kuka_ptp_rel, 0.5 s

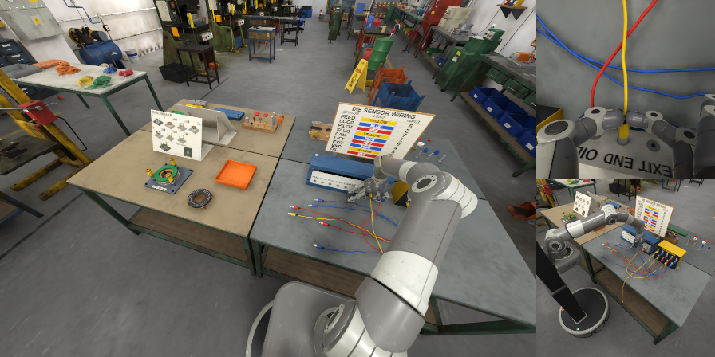R joints 28 67 28 65 -61 62 -96, 754 -209 53, 6 -17 -98, 1 98 -17, 1, tips 0 -14 158, 30 114 166, 0 10 160, -30 110 168. Torso joints 842. Base. Camera 16 179 890, 64 19 -74, 29 -96 0

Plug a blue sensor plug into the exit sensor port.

GRIP(18.1)
SET_thumb({thumb_x 0.0, thumb_y -7.1, thumb_z 0.7})
SET_index({index_x 0.0, index_y 3.2, index_z -2.5})
SET_middle({middle_x 0.0, middle_y 8.4, middle_z 1.5})
SET_ring({ring_x 0.0, ring_y 9.6, ring_z -6.9})
SET_base({forward -0.3, left 0.0, turn_left -0.03})
